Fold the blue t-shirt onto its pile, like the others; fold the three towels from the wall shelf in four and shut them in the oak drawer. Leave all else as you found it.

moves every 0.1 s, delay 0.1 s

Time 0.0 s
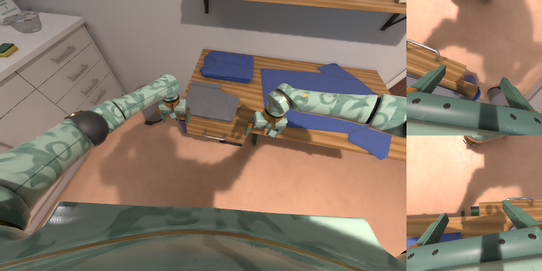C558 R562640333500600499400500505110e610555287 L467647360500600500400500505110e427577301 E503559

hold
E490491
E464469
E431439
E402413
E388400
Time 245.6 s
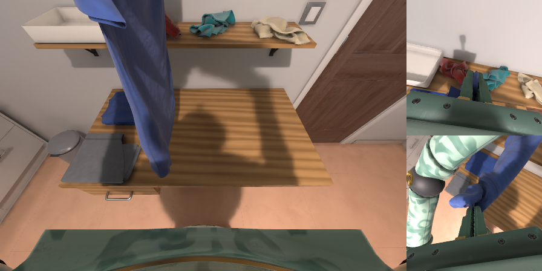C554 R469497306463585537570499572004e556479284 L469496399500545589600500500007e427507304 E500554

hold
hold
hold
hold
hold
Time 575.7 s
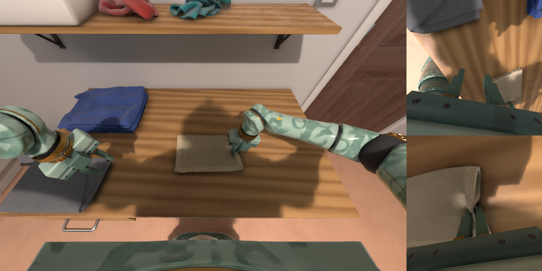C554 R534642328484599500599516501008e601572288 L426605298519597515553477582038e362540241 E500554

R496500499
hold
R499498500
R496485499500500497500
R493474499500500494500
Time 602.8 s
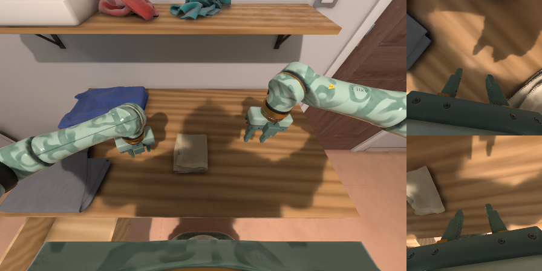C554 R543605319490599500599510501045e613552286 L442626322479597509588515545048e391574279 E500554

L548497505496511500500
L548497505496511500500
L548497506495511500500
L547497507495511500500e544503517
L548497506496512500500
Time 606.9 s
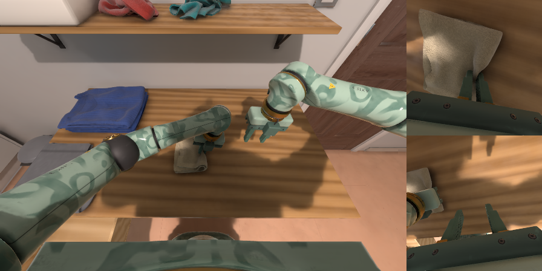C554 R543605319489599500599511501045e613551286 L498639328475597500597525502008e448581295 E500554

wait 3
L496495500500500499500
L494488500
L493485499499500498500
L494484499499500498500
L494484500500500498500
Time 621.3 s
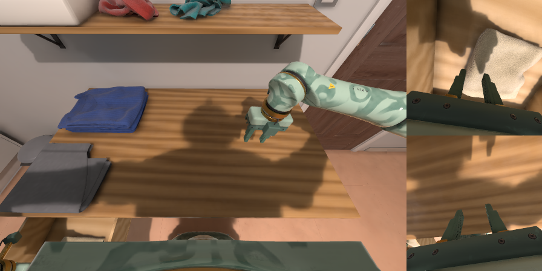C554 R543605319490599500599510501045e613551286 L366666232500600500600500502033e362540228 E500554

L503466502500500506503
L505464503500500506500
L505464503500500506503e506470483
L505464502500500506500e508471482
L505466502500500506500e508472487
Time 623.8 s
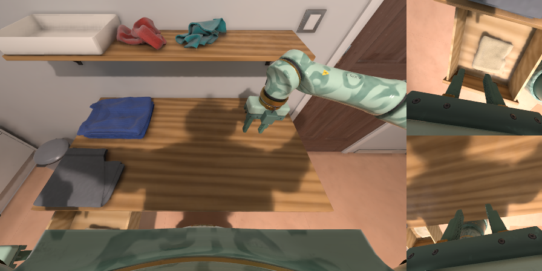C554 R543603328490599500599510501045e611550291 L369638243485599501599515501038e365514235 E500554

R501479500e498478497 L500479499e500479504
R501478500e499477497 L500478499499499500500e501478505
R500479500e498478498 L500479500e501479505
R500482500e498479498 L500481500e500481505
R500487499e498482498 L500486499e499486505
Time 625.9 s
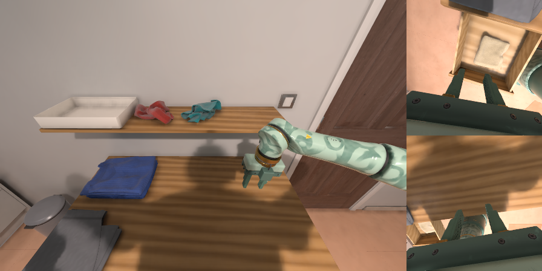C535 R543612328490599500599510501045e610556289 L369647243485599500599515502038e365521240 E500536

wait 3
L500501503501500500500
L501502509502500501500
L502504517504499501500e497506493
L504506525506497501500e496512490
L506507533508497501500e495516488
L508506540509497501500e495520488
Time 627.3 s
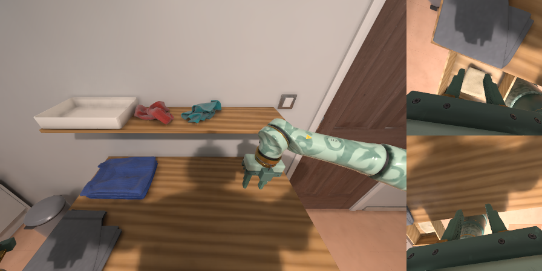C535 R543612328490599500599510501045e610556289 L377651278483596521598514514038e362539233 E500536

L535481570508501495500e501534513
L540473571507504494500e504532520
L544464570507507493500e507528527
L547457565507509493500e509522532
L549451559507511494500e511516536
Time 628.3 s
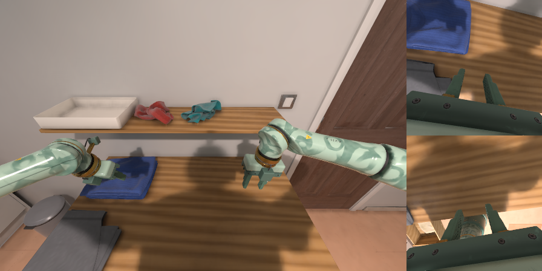C535 R543612328490599500599510501045e610556289 L423609342513589544599493485038e370561261 E500536

L531455513505513499500
L525462509504511500500
L519472505503508500500
L512482502502505500500
L505492501501503500500
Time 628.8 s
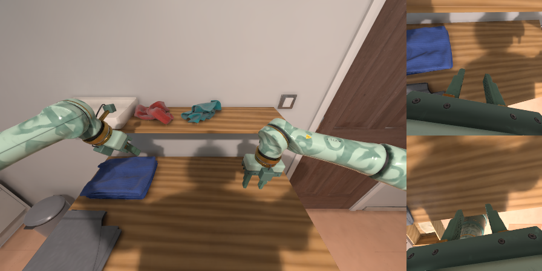C535 R543612328490599500599510501045e610556289 L438586349523586546593494463038e376557274 E500536

L501497500
hold
hold
hold
R502494503504494499500 L505496505501500499500
R503487507508489498500 L511493511501501499503
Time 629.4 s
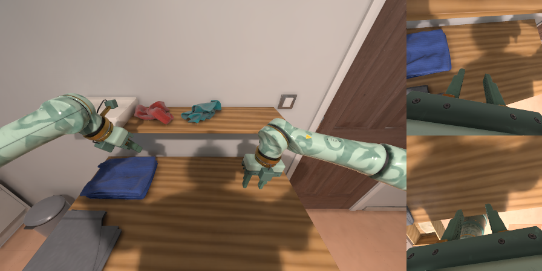C535 R543612328490599500599510501045e610556289 L440584349525585546592495461038e377556275 E500536

R503485508510487498500 L513491513501502499500
R503485508511487498500 L513491513501502498500
R502485508511487497500 L513491512501502498500
R502485507511488497500 L513491512501502498500
R503485508511488498500 L513491512501502498500
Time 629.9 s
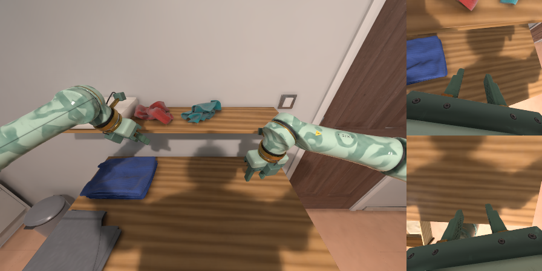C535 R544605332492598516597504525045e612551288 L446580356528584546590493458041e382556281 E500536

R503484508510487498497 L513491512502501499503
R503484509510487498500 L512492512502501499500
R502484511509488498500 L511494511502501499500
R502484512509489497500 L511495511502501500500
R502484511509489497500 L511496511502501500500
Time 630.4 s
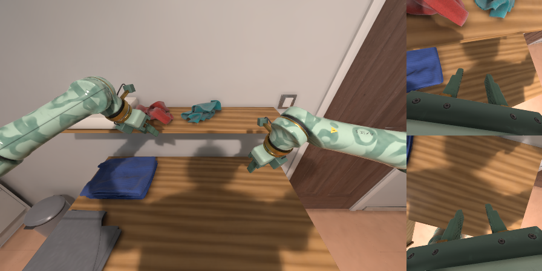C535 R546596338490594532588493547045e615547286 L453576363532582548589492455044e388556287 E500536

R502483511509488498500 L512496511502501500500
R502484510509488498500 L511495511502501500500
R502484510509488498500 L511495511502501500500
R502483511509488498496 L511495511502501500500
R502483511509488498500 L511496511502501500500
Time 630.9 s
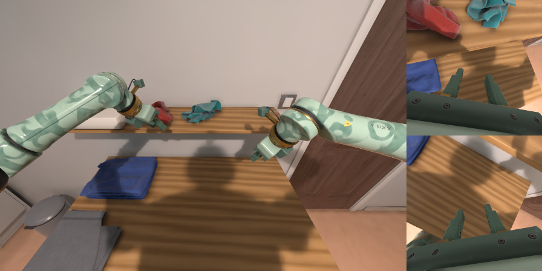C535 R547588344485588545575480563042e618544283 L459574369533581549588493453044e395555293 E500536

R502484511510488497500 L511496511
R502486513510489496500 L512497511501501500500
R501487515510490495500 L512498512502501500500
R500488516511491495500 L512499512502501500500
R499488515511491495497 L512499512502501500500
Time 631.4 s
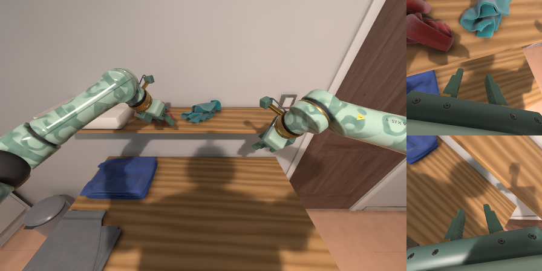C535 R548580351480580556558463573038e619542281 L465573376533579551587494451044e402555297 E500536

R500488515510491494500 L512499512502501500500
R500488515510490494500 L512498512502501500500
R500488515511490495500 L513498512502501499500
R500488515511491495500 L513499512502501499500
R500488515511491494500 L512499512502501500500
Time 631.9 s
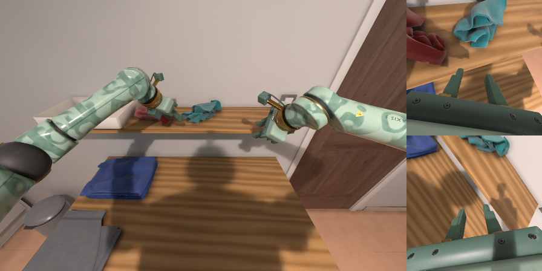C535 R547574360476570567540444572035e620542281 L472572382535578552586495449044e410554301 E500536

R499488516511490494497 L512499512502501500500
R497491518511490492500 L512500512502501500500
R495495521511491490500 L512501512503501500500
R494496522511491489500 L512502513503501500500
R493496522511491489500 L512502513502501500500
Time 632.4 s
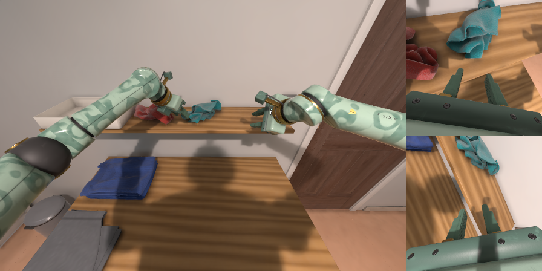C535 R546569370473559576518426564032e618542283 L479572389536576554585497447044e418554304 E500536

R494495522511491489500 L512501512502501500500
R494496521511491489500 L513501512503501500500
R495496521512491489500 L512501512
R494496520511491490500 L511501512502501500500
R496497512507495494500 L507500507
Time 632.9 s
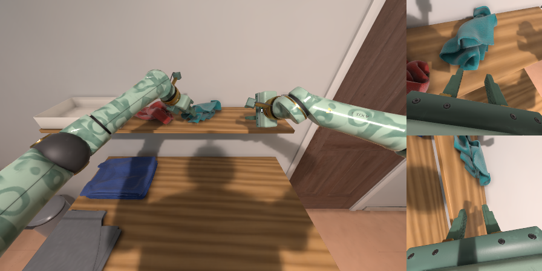C535 R543567382470549582491413548032e613543288 L486574396537574556584499446044e428553307 E500536

hold
R500499499
R500499499500500500500
hold
hold
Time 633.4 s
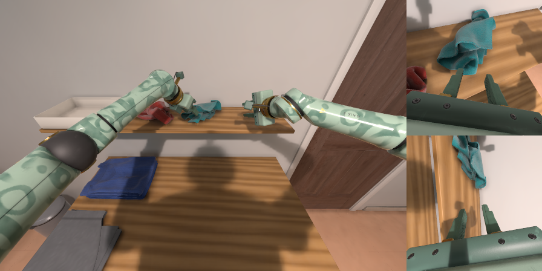C535 R542566386469545584484411542032e611543289 L488574398538573557583500445044e431552307 E500536

L500500500498494496500
L499500499496488492500
L499500498496486491500
L499500498496486491500
L499500499495486491500
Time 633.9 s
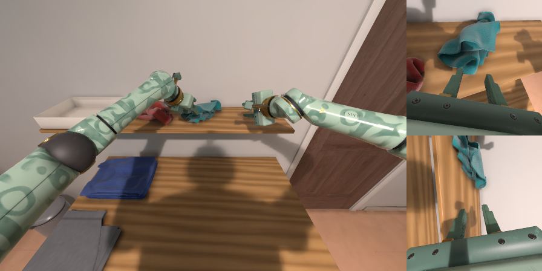C535 R542566386469545583484411542032e611543289 L488574398536572559590490457044e430553307 E500536

L499500499495486491500
L499499499495486491500
L498500499495486491500e497497500
L499500498495486492500
L499499498495486492500
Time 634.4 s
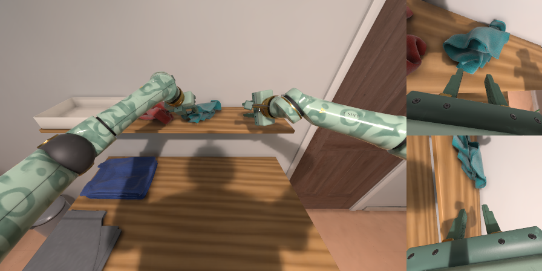C535 R542567386469545583484411542032e611543289 L487575398533572561594471484044e429553307 E500536

L499500498496487491500
L499500499496487491500
L498500499495486491500
L499500499495486491500
L499500498495486491500
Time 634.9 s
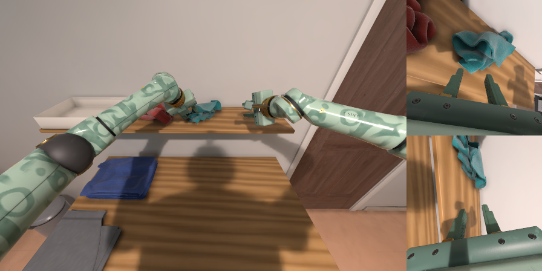C535 R542566386469545583484411542032e611543289 L486575398528573563588455512044e429554307 E500536

L499500498495486491500
L499500499496486491500
L499501500498486491500
L499501500498486491500
L499501499498486490500
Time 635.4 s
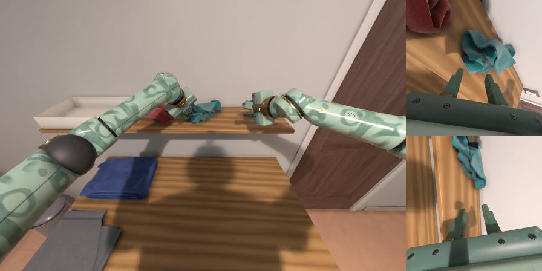C535 R542566386469545583484411542032e611543289 L486575397524573564573442538044e430554307 E500536

L500500499498486490500
L499500500497485490500
L500500500497486491500
L499501500498486491500
L499500500498486490500
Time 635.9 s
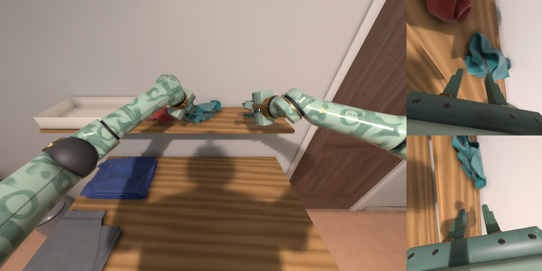C535 R542566386469545583484411542032e611543289 L485576397520572567548433557044e431556306 E500536

L499500499498486490500
L499501499498486491500
L500501499497486490500
L500501500497485490500
L499501500498485491500
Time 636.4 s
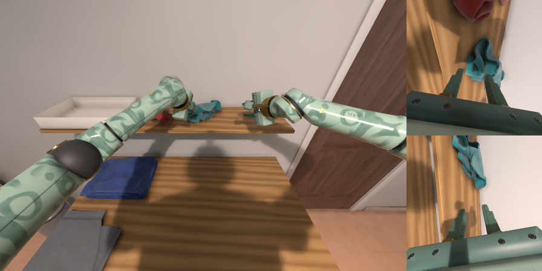C535 R542566386469545583484411542032e611543289 L485576397515571569518430569044e432557306 E500536

L499500499498486491500
L499500499498486490500
L499501499497486490500
L499501499497486490500
L499500500498486491500
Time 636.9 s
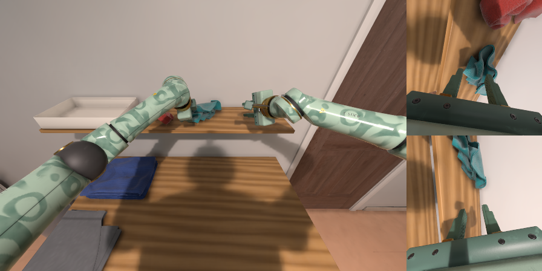C535 R542566386469545583484411542032e611543289 L485577397509572568485433573044e435558306 E500536

L500501500498485491500
L500501500499485490500
L499502501500485489500
L499502501500486488500
L499502502500486488500
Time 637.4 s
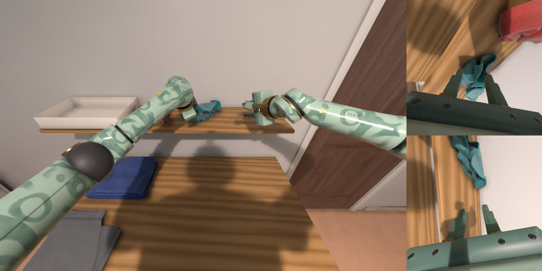C535 R542566386469545583484411542032e611543289 L484578398504573568453441566044e438559306 E500536

L499502502500485489500
L499501501500485489500
L500501501500485489500
L499502502501485489500
L499503502501485489500
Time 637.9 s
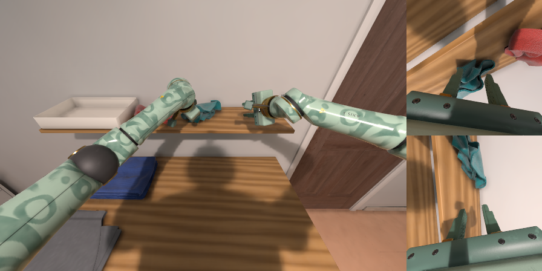C535 R542566386469545583484411542032e611543289 L484579399501572569425455548044e441561306 E500536

L499502501500485488497
L500502501500485488500
L500502501500486489500
L499502501500486489500
L499502501500485489500e504498500
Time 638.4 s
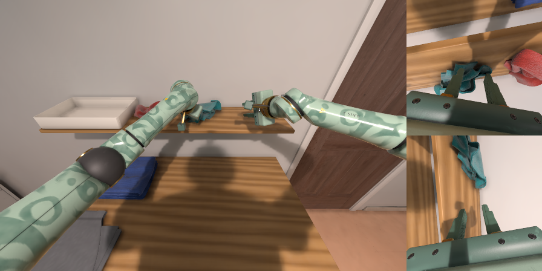C535 R542566386469545583484411542032e611543289 L483581400497572569407473524041e445562306 E500536

L499501502501485489500
L499501502501485488500
L499502501500485488500
L499502501500486489500
L500501500500492494500
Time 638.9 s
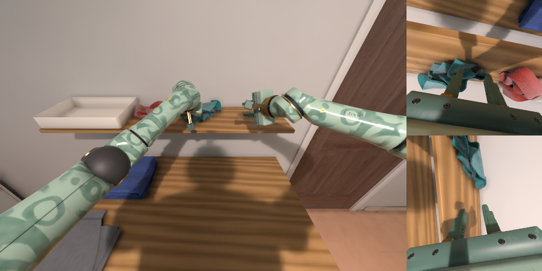C535 R542566386469545583484411542032e611543289 L483582401494573568400495496041e448561306 E500536

L500500500500497498500
hold
L500499499
hold
L500500500
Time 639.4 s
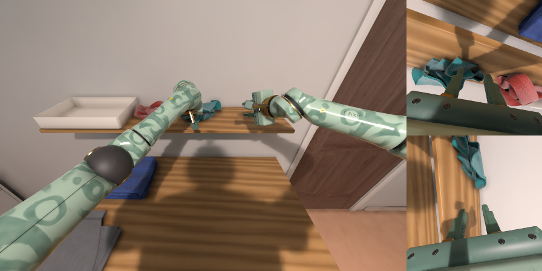C535 R542566386469545583484411542032e611543289 L483582401493573568401501488041e449561305 E500536

L500503504
L500507508
L501509510
L501509509
L500509505
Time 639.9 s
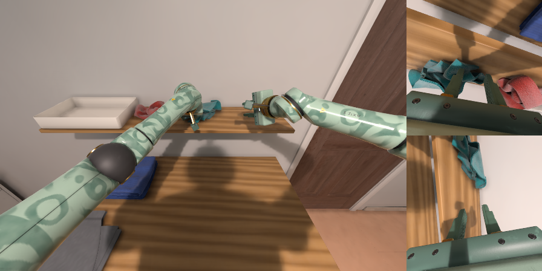C535 R542566386469545584484411542032e611543289 L483585405493573568401501488041e452558306 E500536

L499510501
L499507499
hold
hold
hold
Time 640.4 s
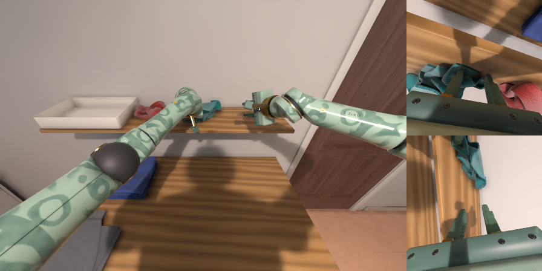C535 R542566386469545584484411542032e611543289 L483589406493573568401501489041e453558305 E500536

L499502499499503495500
L499502498500504490493
L500501499500503492500
L502501499500502497493
L503501499
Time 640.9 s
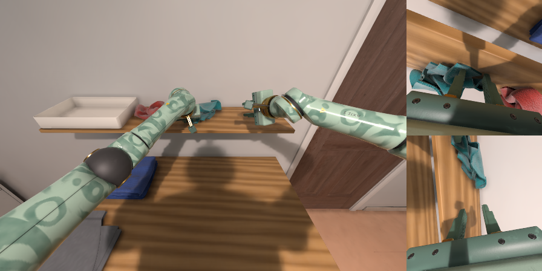C535 R542566386469545583483411542032e612543289 L484589406503573568401511493028e449562305 E500536

L504501500500500500490
L504501500499500500490
L502501500499500500495
L503501500
L503501500500500501495
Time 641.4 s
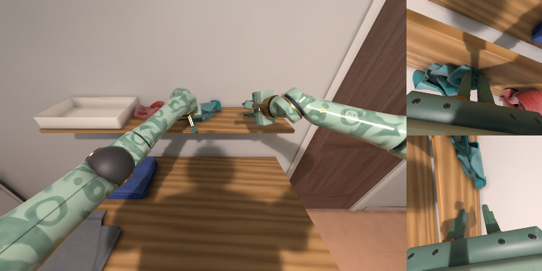C535 R542566386469545584484411542032e611543289 L485589406504573568401512493012e450561305 E500536

L504502500
L503502499500500500495
L503502499
L503502500
hold
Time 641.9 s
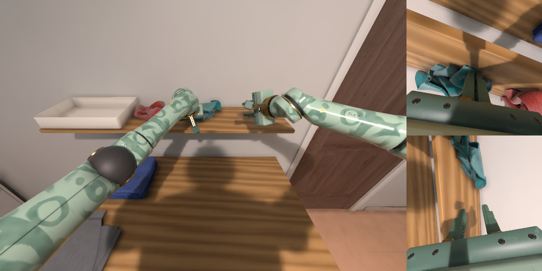C535 R542566386469545584484411542032e611543289 L487589406504573569401511493003e451561305 E500536

hold
L501502499499500500500
hold
hold
L498497497
L495491496
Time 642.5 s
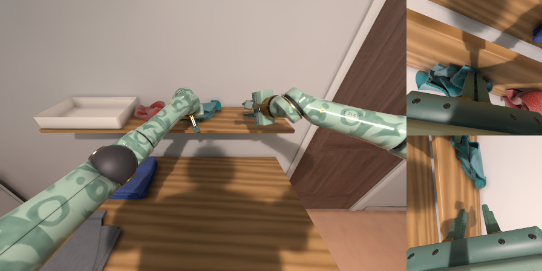C535 R542566386469545584484411542032e611543289 L487589406504573568401511493003e452560305 E500536

L493487495
L494486495
L497491496
hold
hold
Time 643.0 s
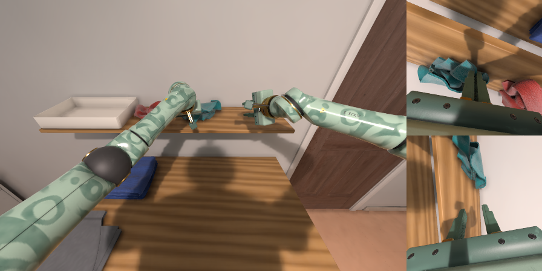C535 R542566386469545584484411542032e611543289 L485584404504573568401511493003e448561306 E500536

L500499500
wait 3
L500499499
hold
hold
R493500503 L494497496500504503500
R487502507e489497509 L488495493501508507500
